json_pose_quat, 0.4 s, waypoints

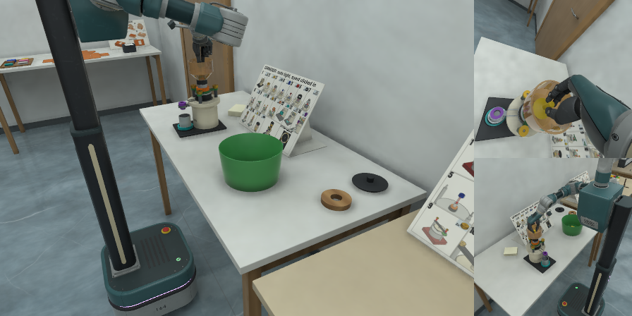R 409 155 1038, -2 -1 -100, 50 87 -2, 6, tips 15 34 124, 24 56 126, 7 55 125, -11 43 56, -22 42 51. Base. Camera -53 -1187 1333, 37 80 -48, 90 -44 -4
{"arm": {"position": [0.409, 0.155, 1.038], "rotation": [0.008, -0.257, -0.966, 0.008], "gripper": 0.006, "thumb": [0.015, 0.034, 0.124], "index": [0.024, 0.056, 0.126], "middle": [0.007, 0.055, 0.125], "ring": [-0.011, 0.043, 0.056], "little": [-0.022, 0.042, 0.051]}, "base": [0.000, 0.000, 0.000]}

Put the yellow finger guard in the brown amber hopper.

{"arm": {"gripper": 0.014, "thumb": [0.015, 0.030, 0.125], "index": [0.025, 0.060, 0.126], "middle": [0.007, 0.060, 0.125], "ring": [-0.011, 0.043, 0.055], "little": [-0.022, 0.041, 0.051]}}
